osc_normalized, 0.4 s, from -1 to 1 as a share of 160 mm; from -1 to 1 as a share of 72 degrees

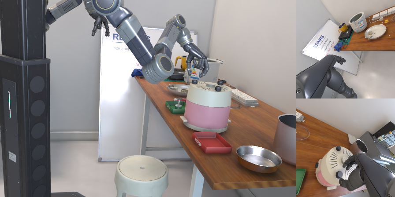R 456 -420 239, 0 0 -100, 29 -96 -1, 35, tips 15 22 125, 24 72 125, 6 71 125, -10 40 66, -21 39 60. L 513 217 348, 0 0 -100, -100 0 0, 96, tips 15 12 123, 23 -106 124, 6 -106 125, -10 -40 66, -21 -39 60. Base. Camera -701 -907 460, 81 51 -28, 55 -83 9

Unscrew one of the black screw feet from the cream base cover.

[0.004, 0.009, -0.142, 0.000, 0.000, 0.000, 0.29, 0.000, 0.000, 0.000, 0.000, 0.000, 0.000, 0.000, 0.000, 0.000, 0.000, 0.000, 0.000, 0.000, 0.000, 0.000, 0.000, 0.000, 0.000, 0.000, 0.000, 0.000, -1.00, 0.000, 0.000, 0.000, 0.000, 0.000, 0.000, 0.000, 0.000, 0.000, 0.000, 0.000, 0.000, 0.000, 0.000, 0.000, 0.000, 0.000, 0.000]
